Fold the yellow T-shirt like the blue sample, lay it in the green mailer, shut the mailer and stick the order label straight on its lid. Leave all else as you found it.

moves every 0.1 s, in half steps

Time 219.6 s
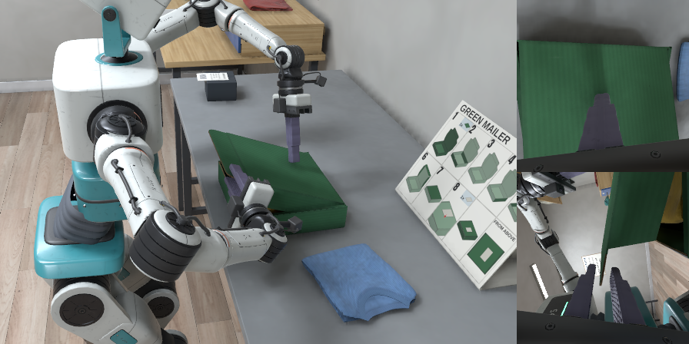C530 R488667531470499595467594491023e468631414 L527682573509594467541467415000e465601643

hold
R500500500500500500493
hold
R500500500500500500493
hold
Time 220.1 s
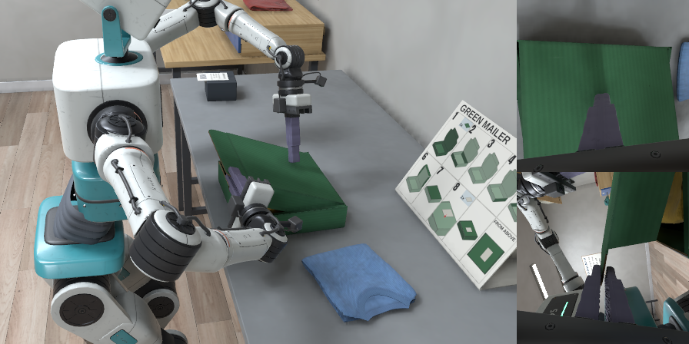C530 R488667531470499595467594491008e468631414 L527682573509594467541467415000e465601643

R500500500500500500492
hold
hold
hold
R500504500502500490500
R498506501504500482505
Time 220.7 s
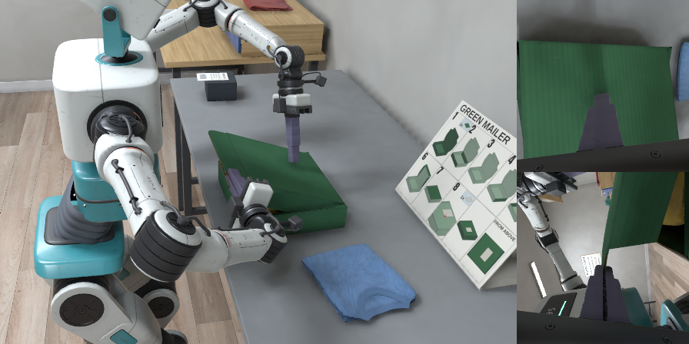C530 R488668531470499595471595492002e468631415 L527682573509594467541467415000e465601643

R498508501504500482500 L502498499
R497508499504500482500e506494499
R499508498505500479500 L500500500
R500508500505500479500
R498508501505500479500
